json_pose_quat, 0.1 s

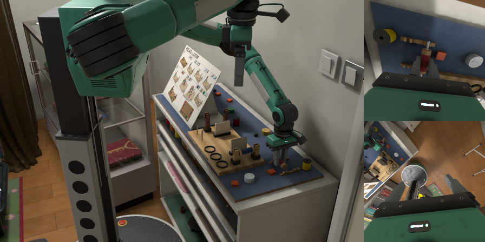R 468 -307 558, 0 0 -100, 0 -100 0, 110. L 645 56 46, 1 0 -100, -87 -50 0, 21. Base. Camera 460 -1191 911, -13 86 -49, 99 14 -2
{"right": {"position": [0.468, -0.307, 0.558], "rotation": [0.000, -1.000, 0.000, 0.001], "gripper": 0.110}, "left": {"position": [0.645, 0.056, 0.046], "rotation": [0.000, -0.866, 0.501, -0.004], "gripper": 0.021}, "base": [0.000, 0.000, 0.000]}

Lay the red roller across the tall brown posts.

{"right": {"position": [0.467, -0.307, 0.559], "rotation": [0.000, -1.000, 0.000, 0.000]}, "left": {"position": [0.638, 0.069, 0.068], "rotation": [0.006, -0.889, 0.457, 0.007], "gripper": 0.012}}
